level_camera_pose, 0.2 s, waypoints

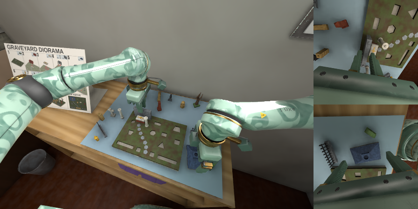R 145 419 149, 0 100 0, -12 0 -99, 105. L -65 386 329, 0 100 0, -34 0 -94, 21. Base. Camera 1281, 0 74 67, 100 0 0
R536605287500600500488500401105 L484596332500600500466500406021 B500500500

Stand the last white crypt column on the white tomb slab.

L474589333500600500439500421021
